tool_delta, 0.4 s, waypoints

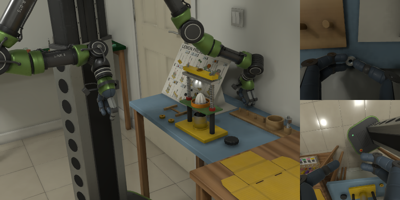R -181 534 1203, 0 100 0, -43 0 90, 42, tips 0 -30 130, 12 29 131, -12 29 131. L 430 714 1666, 4 100 2, -39 0 92, 11, tips 0 15 129, 12 -13 131, -12 -13 131. Base. Camera 732, -2 37 93, 100 7 0

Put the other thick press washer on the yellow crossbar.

R500500500500500500500t500500500i500500500m500500500 L500500469500500500489t500497499i500503498m500502498 B500500500
